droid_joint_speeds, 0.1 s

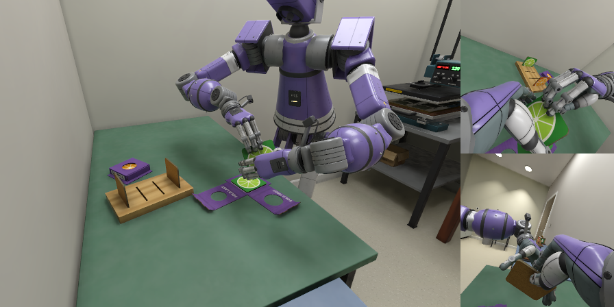R joints 76 43 -72 118 -145 27 -131, 473 51 193, 15 58 -80, 67 54 51, 1, tips 15 38 125, 22 53 126, 4 54 124, -12 52 122. L joints 68 30 -38 71 107 -85 8, 477 70 161, -72 -57 -39, -68 68 26, 96, tips 15 16 122, 21 -109 122, 4 -109 124, -13 -110 120. Torso joints 456. Base. Camera 1069 348 491, -75 -49 -44, -55 84 0

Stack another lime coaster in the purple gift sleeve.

[0.00, 0.00, 0.00, 0.00, 0.00, 0.00, 0.00, 1.00, 0.000, 0.000, 0.000, 0.000, 0.000, 0.000, 0.000, 0.000, 0.000, 0.000, 0.000, 0.000, -0.02, 0.01, 0.00, 0.05, 0.00, 0.02, 0.03, 0.00, 0.000, 0.000, 0.000, 0.000, 0.000, 0.000, 0.000, 0.000, 0.000, 0.000, 0.000, 0.000, 0.000, 0.000, 0.000, 0.00]
